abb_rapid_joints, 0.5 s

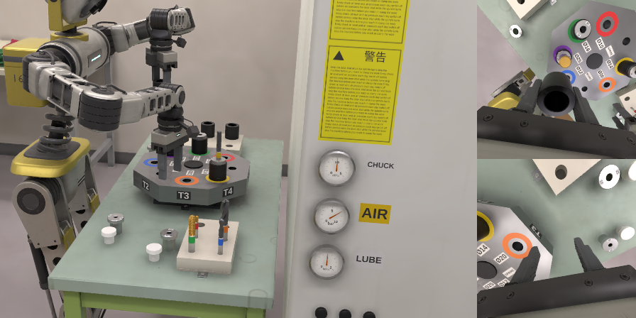R joints 86 48 -96 122 -97 84 -83, 360 -158 148, 0 0 -100, -38 -93 0, 60. L joints 102 43 -78 135 -69 98 -43, 272 127 296, 0 1 -100, 68 -73 0, 50. Torso joints 473. Base. Camera 668 -1637 767, -8 93 -36, 99 10 5
T_ROB_R: MoveAbsJ [85.8,47.7,-95.6,121.6,-96.8,83.9,-83.5], vmax, fine, tool0;
T_ROB_R: g_MoveTo 60.0;
T_ROB_L: MoveAbsJ [102.5,43.1,-78.3,135.1,-69.1,97.8,-42.9], vmax, fine, tool0;
T_ROB_L: g_MoveTo 50.2;
Set_torso [472.9];
Set_base [0.0,0.0,0.0];

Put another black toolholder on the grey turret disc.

T_ROB_R: MoveAbsJ [81.7,64.4,-99.7,114.5,-100.6,75.8,-110.5], vmax, fine, tool0;
T_ROB_L: MoveAbsJ [94.5,26.6,-89.9,131.5,-85.6,88.9,-32.3], vmax, fine, tool0;
T_ROB_L: g_MoveTo 40.2;
Set_torso [470.0];
